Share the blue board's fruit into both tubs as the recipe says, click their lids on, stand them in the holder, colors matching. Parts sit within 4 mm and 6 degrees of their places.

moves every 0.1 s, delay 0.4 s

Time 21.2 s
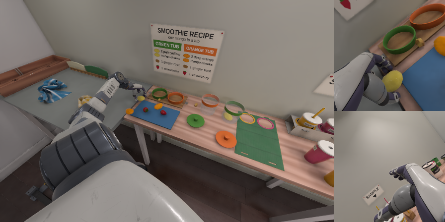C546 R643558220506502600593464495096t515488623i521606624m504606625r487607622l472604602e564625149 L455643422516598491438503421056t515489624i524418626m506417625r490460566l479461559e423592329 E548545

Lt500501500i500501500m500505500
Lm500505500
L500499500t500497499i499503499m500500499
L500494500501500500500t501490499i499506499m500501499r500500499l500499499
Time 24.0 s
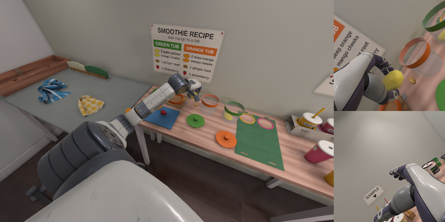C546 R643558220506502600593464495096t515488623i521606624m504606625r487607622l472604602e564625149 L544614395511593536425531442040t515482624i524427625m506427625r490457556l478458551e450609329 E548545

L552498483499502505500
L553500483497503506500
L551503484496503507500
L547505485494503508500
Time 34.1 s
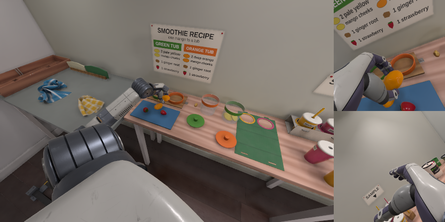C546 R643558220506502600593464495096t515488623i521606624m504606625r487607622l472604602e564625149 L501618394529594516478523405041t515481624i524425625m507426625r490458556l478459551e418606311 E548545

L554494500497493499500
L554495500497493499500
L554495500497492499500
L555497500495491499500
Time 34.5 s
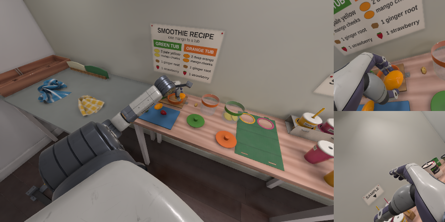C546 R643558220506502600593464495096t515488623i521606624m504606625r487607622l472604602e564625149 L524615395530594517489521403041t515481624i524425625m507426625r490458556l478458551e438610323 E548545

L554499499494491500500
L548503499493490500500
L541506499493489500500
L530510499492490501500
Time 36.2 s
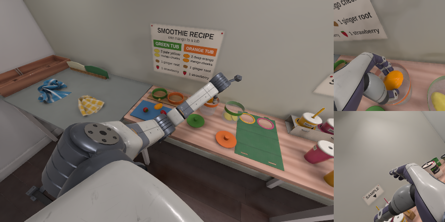C546 R643558220506502600593464495096t515488623i521606624m504606625r487607622l472604602e564625149 L569621394525597506522500402041t515482624i524424625m507426625r490458556l478458551e495606328 E548545

Lr500503503l500500503
Lr500501506l500501503
Lr500501505l501502506
hold
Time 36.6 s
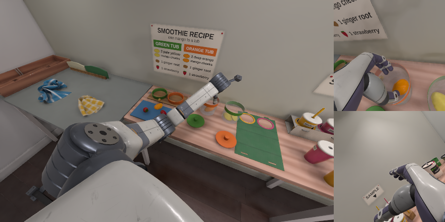C546 R643558220506502600593464495096t515488623i521606624m504606625r487607622l472604602e564625149 L569621394525597506522500402049t515485624i524420625m507422625r490458556l478458551e495606328 E548545

L500496500r500500502l500500503
L500489500r500500502l500500502
L497484499501497499500r500500502
L492485498503493497500r500500502
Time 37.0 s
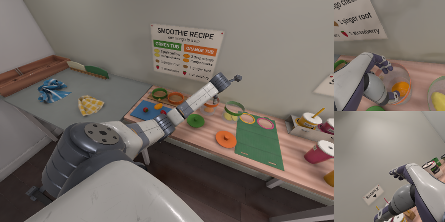C546 R643558220506502600593464495096t515488623i521606624m504606625r487607622l472604602e564625149 L569621394525597506522500402051t515486624i524420625m507420625r490460561l478460555e495606328 E548545

L480489496505490495500r500500502e485509498
L465493493506487495500e472516496
L452496492506486495500
L446500491505488495500
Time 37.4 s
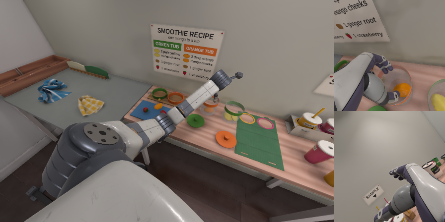C546 R643558220506502600593464495096t515488623i521606624m504606625r487607622l472604602e564625149 L568616394526596507525501403051t515486624i524420625m507420625r490460564l478461559e496605328 E548545

L444503492504489495500
L443504492503490496500
L444505493503491497500e456513486
L445506493502491497500e455510485
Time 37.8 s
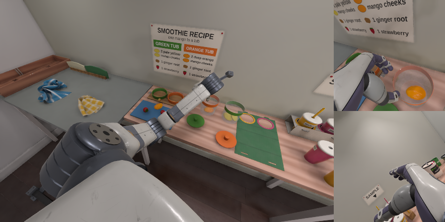C546 R643558220506502600593464495096t515488623i521606624m504606625r487607622l472604602e564625149 L553613391531593521542506409051t515486624i524420625m507420625r490460566l478461559e486611326 E548545

L444507494502491497500e456509482
L445508494502491497500e458508479
L444509495501491497500e459506477
L445508495501491497500e461504475
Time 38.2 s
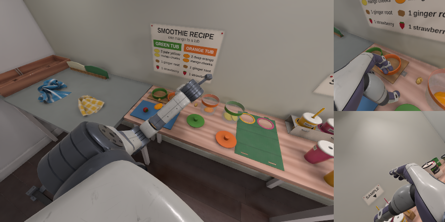C546 R643558220506502600593464495096t515488623i521606624m504606625r487607622l472604602e564625149 L529615388533590530555508417051t515486624i524420625m507420625r490460566l478461559e468619321 E548545

L445509495501491497500e463503472
L445510496501490498500e467502470
L447511497501490498500e472502470
L450512497501489497500e477502470
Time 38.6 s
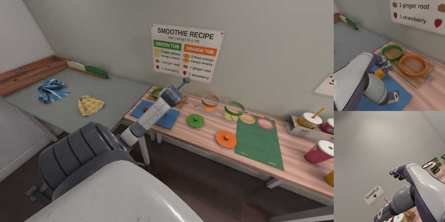C546 R643558220506502600593464495096t515488623i521606624m504606625r487607622l472604602e564625149 L506618386533587536565506425051t515486624i524420625m507420625r490460566l478461559e449622312 E548545

L457512497500489497500
L464512498500489498500
L473512499500490498500
L482513500500490499500
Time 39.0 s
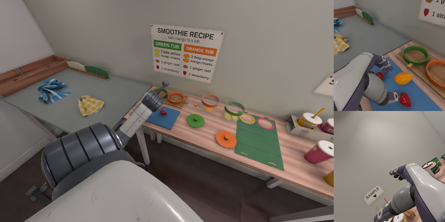C546 R643558220506502600593464495096t515488623i521606624m504606625r487607622l472604602e564625149 L483622385531585542576505435051t515486624i524420625m507420625r490460566l478461559e435623299 E548545

L491510500500492499500
L497505500
hold
hold
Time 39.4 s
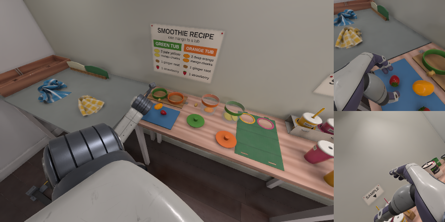C546 R643558220506502600593464495096t515488623i521606624m504606625r487607622l472604602e564625149 L468627384528584547585501447051t515486624i524420625m507420625r490460566l478461559e431625289 E548545

L499503505t500501500i499499500
L498506511499499500500
L497510517e501498510
L497512519500499500500e501497510
L497515514
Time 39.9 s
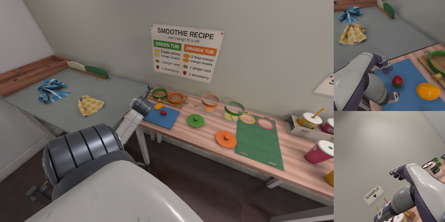C546 R643558220506502600593464495096t515488623i521606624m504606625r487607622l472604602e564625149 L467629384526584548587501451051t515486624i524420625m507420625r490460566l478461559e432626288 E548545

L498516507
L500516502
L500512500
L500507499
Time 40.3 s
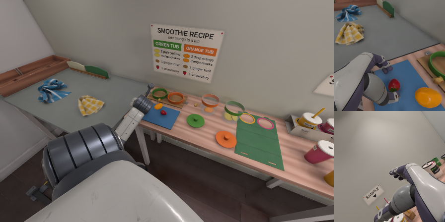C546 R643558220506502600593464495096t515488623i521606624m504606625r487607622l472604602e564625149 L466632389525584548588501452052t515487624i523420625m507420625r490460566l478461559e432625291 E548545

hold
hold
hold
hold
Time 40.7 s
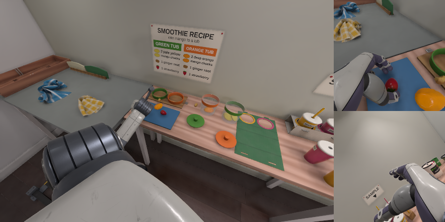C546 R643558220506502600593464495096t515488623i521606624m504606625r487607622l472604602e564625149 L465639392525584548588501453052t515487624i523420625m507420625r490460566l478461559e433626290 E548545

hold
L500499501
hold
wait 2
Lt500495500i500505500m500505500
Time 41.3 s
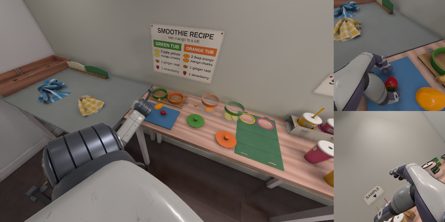C546 R643558220506502600593464495096t515488623i521606624m504606625r487607622l472604602e564625149 L465640392525584548588501453052t515487624i523420625m507420625r490460566l478461559e433626289 E548545

hold
Lt500495500i500505500m500505500
Lt500496500i500505500m500505500
Lt500496500i500505500m500505500
Lt500496500i500505500m500505500
Lt500496500i500505500m500505500
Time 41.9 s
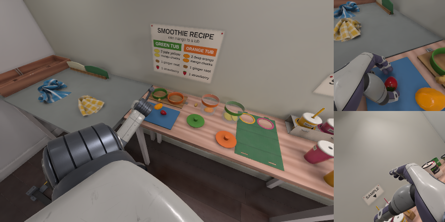C546 R643558220506502600593464495096t515488623i521606624m504606625r487607622l472604602e564625149 L465640392525584548588501453047t515485624i523422625m507423625r490460566l478461559e433626290 E548545

Lt500501500i500505500m499500500
Li500505500
Li500505500
Li500505500
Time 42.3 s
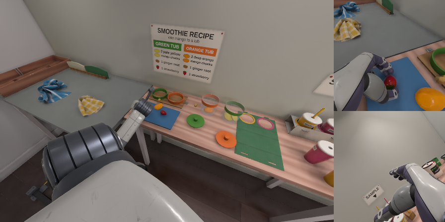C546 R643558220506502600593464495096t515488623i521606624m504606625r487607622l472604602e564625149 L465640392525584548588501453036t515480624i523429625m507429625r490460566l478461559e433626290 E548545

Li500505500
Lt500496500i500501500m500502500
Lt500493499i500501499m500503499r500499498l501500499
Li500502499r500500497l501500497
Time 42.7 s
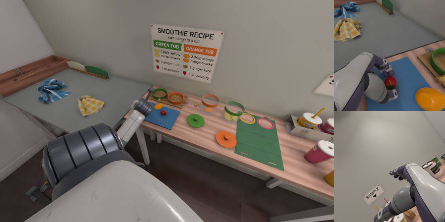C546 R643558220506502600593464495096t515488623i521606624m504606625r487607622l472604602e564625149 L465640392525584548588501453034t515480624i523434625m506429626r490460566l478461559e433626290 E548545

Lm500503499
Li500504499r500500497
Ll500499498
Lr500499498
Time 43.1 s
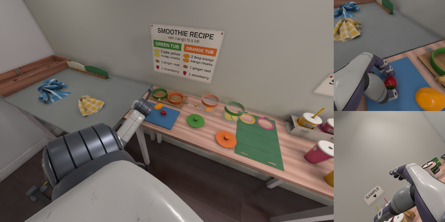C546 R643558220506502600593464495096t515488623i521606624m504606625r487607622l472604602e564625149 L465640392525584548588501453031t515480624i524436626m506430625r490460566l479461559e433626290 E548545

hold
hold
hold
hold
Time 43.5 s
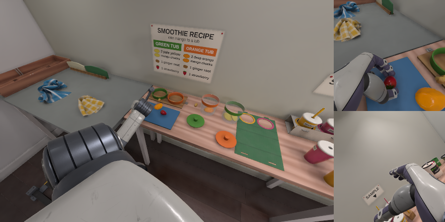C546 R643558220506502600593464495096t515488623i521606624m504606625r487607622l472604602e564625149 L465640392525584548588501453030t515479624i524437625m506431625r490460562l479461556e433626290 E548545

hold
L502497500
L504492499
L510489499500501501500
L519489499501504502500e503499510
L531488499502507503500e504499512
L540486497503510504500
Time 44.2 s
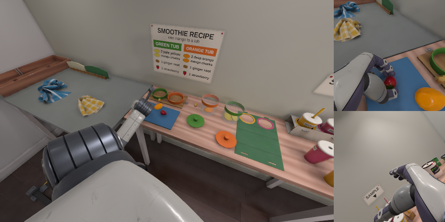C546 R643558220506502600593464495096t515488623i521606624m504606625r487607622l472604602e564625149 L466639392525584548588501453030t515479624i524438625m506431625r490459561l479460555e434626290 E548545

L546485497503512505500t501495500
L550484496502512505500
L551485496502511504500e521499521
L552485496502510504500e524498522
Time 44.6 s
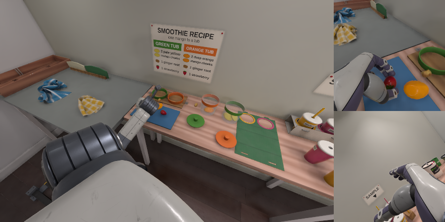C546 R643558220506502600593464495096t515488623i521606624m504606625r487607622l472604602e564625149 L476634392526584548584505447030t515479624i524438625m506431625r490459561l479460555e435626294 E548545

L551486496502509504500e528498521
L551486496502509504500e531498519
L552486496501509504500e534498518
L552487495501509504500e535496517
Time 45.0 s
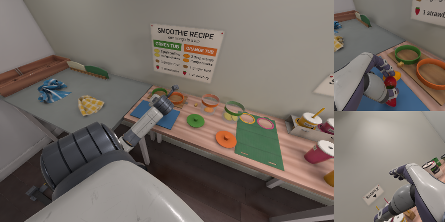C546 R643558220506502600593464495096t515488623i521606624m504606625r487607622l472604602e564625149 L494628390528584547575512435030t516479625i524438625m506431625r490459561l479460555e443626301 E548545

L552487495501508503500e536495515
L553487495501508503500e537494513
L553488495501509504500e538493512
L552489495502509504500e537492510
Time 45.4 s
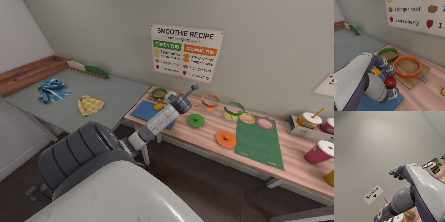C546 R643558220506502600593464495096t515488623i521606624m504606625r487607622l472604602e564625149 L516622388528585545565518426029t516479625i524438625m506431625r490459561l479460555e455625310 E548545

L552489495502509504500e537491508
L552490494501509504500e537489507
L552491494501509504500e537487505
L552492494501509504500e536486504
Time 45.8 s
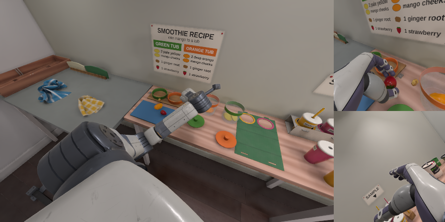C546 R643558220506502600593464495096t515488623i521606624m504606625r487607622l472604602e564625149 L541616386528586543553523418029t516479625i524438625m506431625r490459561l479460555e471622316 E548545

L553493494501510504500e536484503
L553495494501511505500e534483503
L553498493501512505500t501494499i499503499m501502500e528478509
L551502493501512506500r500499499e526477509
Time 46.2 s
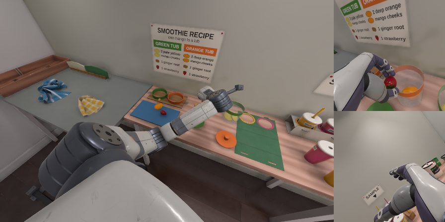C546 R643558220506502600593464495096t515488623i521606624m504606625r487607622l472604602e564625149 L563612384528587541540528413029t516479625i524438625m506431625r490459561l479460555e487618319 E548545

L544507495501513506500l500500499
L535513496501514507500m500503499r500499498
L524518497500513506500t500494499
L511521498500509504500
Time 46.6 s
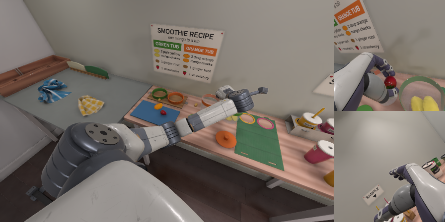C546 R643558220506502600593464495096t515488623i521606624m504606625r487607622l472604602e564625149 L583611381528588538526531409029t516479625i524438625m506431625r490459561l479460555e502610321 E548545

L503521499
L500518500500502500500t500495499m500502499
L500512500r499500501
hold
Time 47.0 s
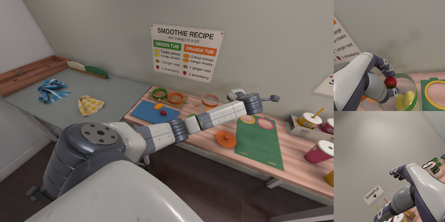C546 R643558220506502600593464495096t515488623i521606624m504606625r487607622l472604602e564625149 L599616379525591534504534406029t516478625i524438625m507431625r490458559l479460554e509604321 E548545

Li499502500l500500501
Lm500502500
hold
Lt500498500i500502500m500501500
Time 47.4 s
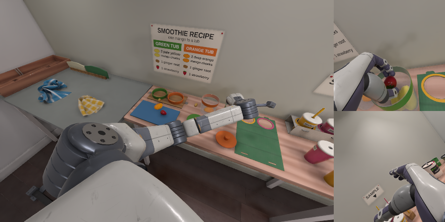C546 R643558220506502600593464495096t515488623i521606624m504606625r487607622l472604602e564625149 L600623379526591533501534406029t516479624i524438625m507431625r490458559l479460554e508606320 E548545

Lt500501500i500500499m500500499
Lt500502500i500498499m500498499l500500499
Lt500504500i500496500m500496500
Lt500506500i500487500m500494500r500501501l500500501
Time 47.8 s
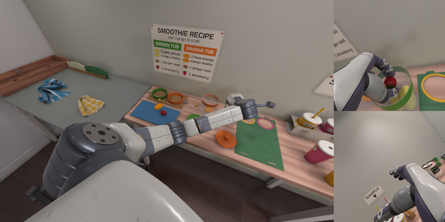C546 R643558220506502600593464495096t515488623i521606624m504606625r487607622l472604602e564625149 L599623379526591533501534406029t516478624i523437626m507431626r490458560l478460555e508606320 E548545

Lt500502500r500502503l501501503
Lt499500500i500492500m500497500r500501504
Lr500501504l501501503
hold
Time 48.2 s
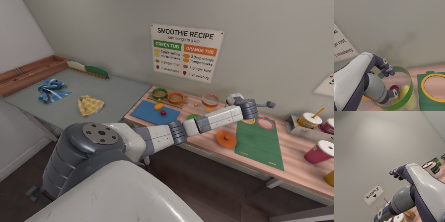C546 R643558220506502600593464495096t515488623i521606624m504606625r487607622l472604602e564625149 L599623379526591533501534406034t516481624i524435625m507429625r490458560l478460554e508606320 E548545

Lr500500502l500500502
L500496500
L500489500
L499482500500499500500
L499479500500497499500
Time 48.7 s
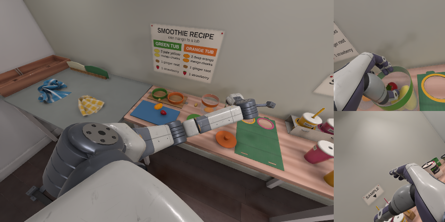C546 R643558220506502600593464495096t515488623i521606624m504606625r487607622l472604602e564625149 L599623379526591533501534406044t515483625i524424626m507424625r490460565l479461558e508606320 E548545

L491480501500494497500
L477485503499491494500
L462491505499489493500e477511505
L453496506499489493500e468515505
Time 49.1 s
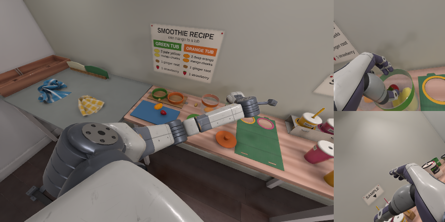C546 R643558220506502600593464495096t515488623i521606624m504606625r487607622l472604602e564625149 L599619379525591533501534406044t515483625i524424626m507424625r490460566l478461559e508605321 E548545

L447500507499489494500e463517504
L446502507499490495500e461516502
L446503507499492496500
L446505506499492496500
